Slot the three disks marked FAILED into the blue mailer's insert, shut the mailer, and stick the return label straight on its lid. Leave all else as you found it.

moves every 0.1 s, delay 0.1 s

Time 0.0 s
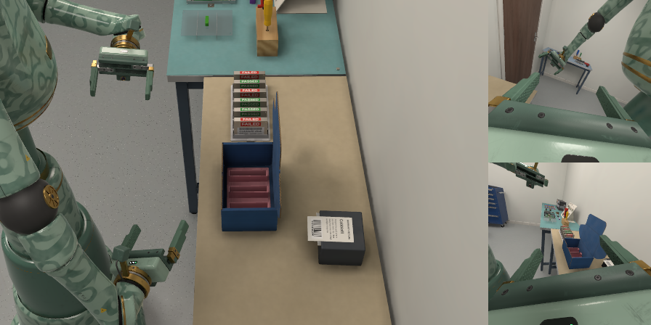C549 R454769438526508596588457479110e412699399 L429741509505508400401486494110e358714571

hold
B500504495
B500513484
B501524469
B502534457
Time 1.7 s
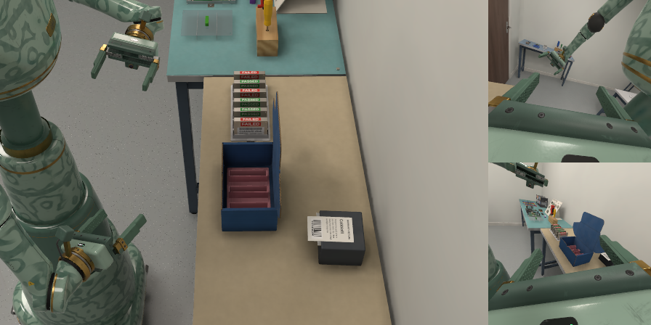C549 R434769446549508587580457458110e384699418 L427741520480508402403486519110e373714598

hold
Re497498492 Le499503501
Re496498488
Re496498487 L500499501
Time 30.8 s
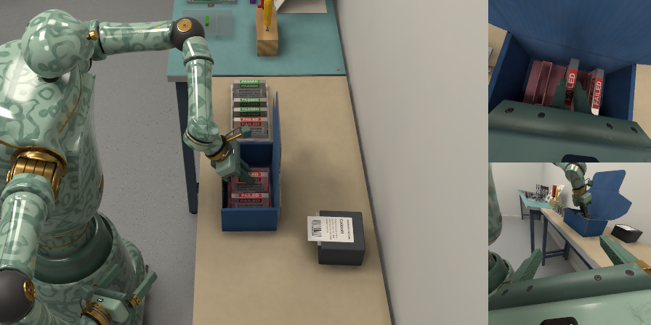C549 R434824445549508587580458458110e393749387 L504829518559581501502500400015e460760585

L499505500
hold
hold
hold
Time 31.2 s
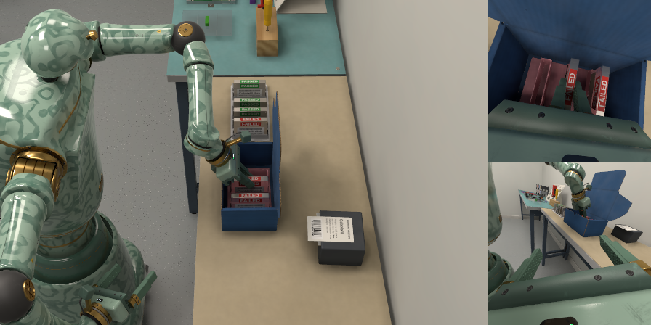C549 R434824445549508587580458459110e393749387 L504830518559581501502500400015e460760585

L499501500500500500519
hold
hold
hold
R499499500494499489500 L500494501
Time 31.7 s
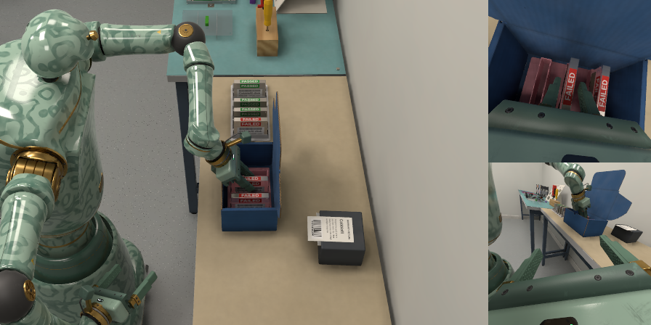C549 R434824445549508587580458458110e393749387 L504831518559581501502500400034e460761584

R500499500483498471500 L500486500
R500500500476497458500 L500474501
R499500500474496455500 L500462504e496472507
R499499500474496454500 L500463515
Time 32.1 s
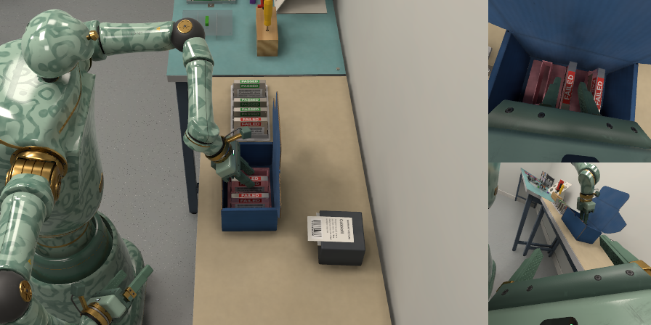C549 R434824445549508587544412483110e390750386 L504820519559581501502500400034e460753586

R499499501474496454500 L500475531
R500500501474496454500 L500488542
R500499501474496454500 L501495547
R500499501474497455500 L500499548
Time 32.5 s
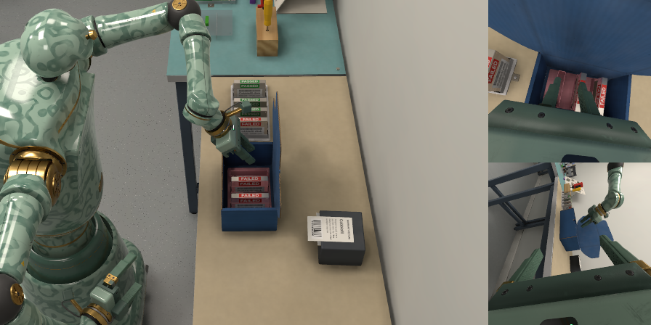C549 R434824445549507587484403517110e387751386 L504813533559581501501500400034e456748603

R499500501474497455500 L500500548
R499500500474496454500 L500501548
R500500500474496454500 L500501548500500501500
R500499500474497454500 L500500547
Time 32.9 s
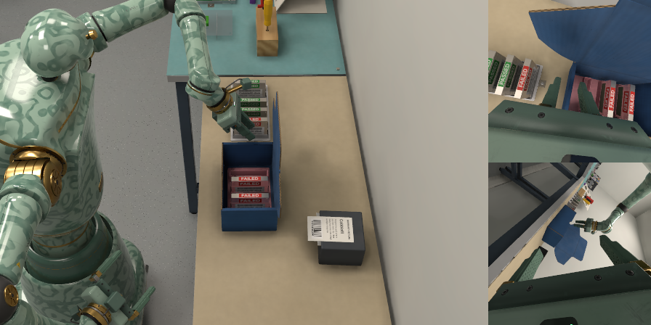C549 R434824445549507587422459547110e384752386 L504813557559581501501500400034e448749622

R499499500474497454500 L500500546
R499500500473496455500 L500500540500500500500e478501529
R500500500473496455500 L500500530
R500500500474496454500 L500500518
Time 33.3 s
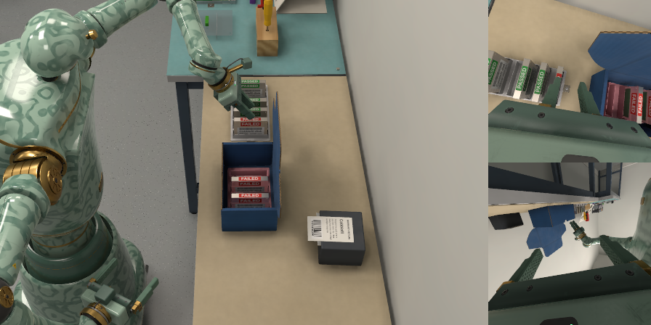C549 R434824445549508587418538543110e382753385 L504813574559581500501500400034e439750636

R500500500474496454500 L500500507
R500499500480497465500
R499499500491499484500
R499500500498500496500
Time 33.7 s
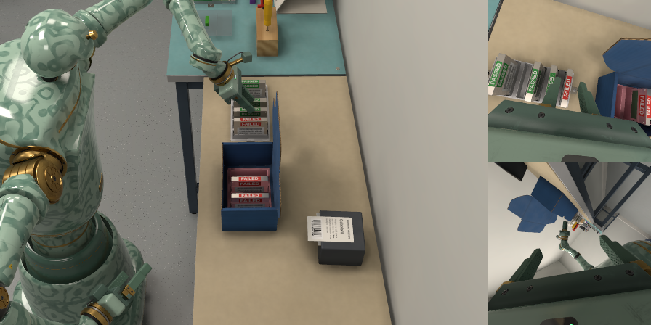C549 R434824445549508587447582522110e380753385 L505813576559581501501500400034e438750637

hold
hold
L500509500
L501519499
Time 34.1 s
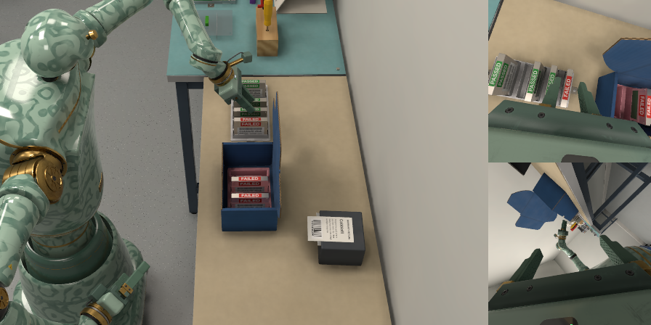C549 R434824445549508587447582522110e380753385 L505815576559581501501500400034e438751637

L502527499
L501532500
L500528500
L500520500
